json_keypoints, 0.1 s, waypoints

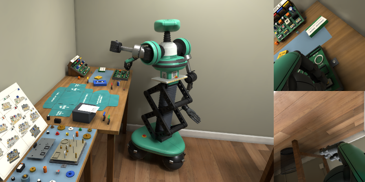R -201 -287 451, -95 32 -1, -20 -63 -75, 96, tips 15 -12 123, 21 106 124, 4 106 125, -13 107 122, -28 104 102. L 438 100 856, 2 -1 -100, -70 -71 -1, 0, tips 14 -42 125, 23 -49 125, 6 -51 124, -10 -41 61, -22 -40 55. Base. Camera -1156 1437 1546, 67 -62 -41, -65 -75 7
{"right": {"points": [-86.9, -325.1, 452.0, -189.0, -250.6, 494.4, -212.4, -323.5, 407.2], "thumb": [15.0, -12.1, 123.0], "index": [21.1, 105.7, 124.2], "middle": [4.0, 106.4, 125.3], "ring": [-12.5, 106.8, 121.6], "little": [-28.1, 104.4, 102.2]}, "left": {"points": [435.9, 100.5, 975.7, 430.8, 92.7, 855.6, 444.8, 107.0, 855.8], "thumb": [14.2, -41.5, 124.6], "index": [23.4, -48.8, 124.9], "middle": [6.4, -50.9, 124.2], "ring": [-9.6, -41.3, 60.7], "little": [-21.6, -40.2, 55.1]}, "base": [0.0, 0.0, 0.000]}

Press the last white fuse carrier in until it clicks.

{"right": {"points": [-86.0, -325.1, 452.7, -188.1, -250.7, 495.2, -211.6, -323.5, 408.0], "thumb": [14.9, -12.0, 123.1], "index": [21.1, 105.6, 124.2], "middle": [3.9, 106.3, 125.3], "ring": [-12.6, 106.7, 121.6]}, "left": {"points": [434.8, 98.6, 995.1, 428.2, 91.4, 875.1, 442.2, 105.6, 875.1], "thumb": [14.9, -47.8, 122.3], "index": [23.6, -47.9, 124.5], "middle": [6.3, -49.6, 123.6], "ring": [-9.7, -40.5, 61.1], "little": [-21.3, -40.2, 55.1]}, "base": [-0.5, -0.4, 0.000]}
